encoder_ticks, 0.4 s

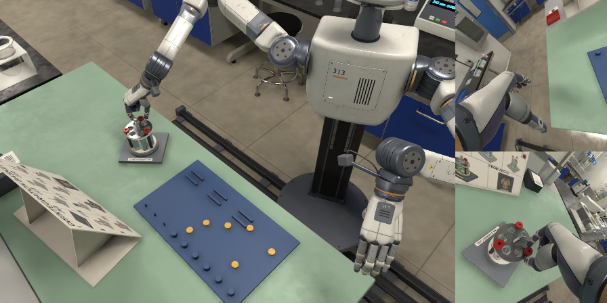R joints 43 123 -70 110 66 -44 73, 297 -685 124, -1 0 -100, 49 -87 0, 11, tips 12 29 125, 19 66 126, 7 44 69, -10 41 63, -22 41 56. L joints 80 30 -60 100 51 -98 56, 608 112 230, 0 0 -100, -100 0 0, 96, tips 15 12 123, 21 -106 124, 4 -106 125, -13 -107 122, -28 -104 102. Torso joints 630. Base. Camera 1084 14 1008, -61 -28 -74, -37 93 -6
2536,3453,1251,3304,2803,1552,2879,11,12,29,125,19,66,126,7,44,69,-10,41,63,-22,41,56,2955,2395,1368,3186,2632,938,2686,96,15,12,123,21,-106,124,4,-106,125,-13,-107,122,-28,-104,102,630,0,0,2048

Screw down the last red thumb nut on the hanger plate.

2536,3453,1251,3304,2803,1552,2878,0,8,43,124,26,52,124,7,44,68,-10,41,62,-21,41,56,2955,2395,1368,3186,2632,939,2686,96,15,12,123,21,-106,124,4,-106,125,-13,-107,122,-28,-104,102,630,0,0,2048
